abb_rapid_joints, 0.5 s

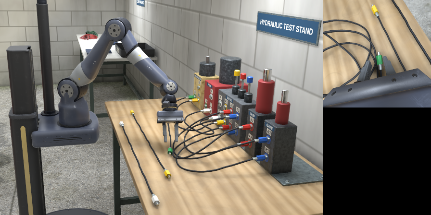R joints 28 44 88 -41 45 98, 454 -328 62, -6 -49 -87, -99 13 0, 36. Torso joints 515. Base. Camera 45 -1804 694, 23 92 -30, 97 -23 2
MoveAbsJ [28.1,44.0,87.8,-41.2,44.6,98.3], vmax, fine, tool0;
g_MoveTo 35.8;
Set_torso [514.7];
Set_base [0.0,0.0,0.0];

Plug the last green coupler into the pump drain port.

MoveAbsJ [27.6,46.0,84.6,-39.3,50.0,104.5], vmax, fine, tool0;
Set_base [-0.2,0.0,0.0];
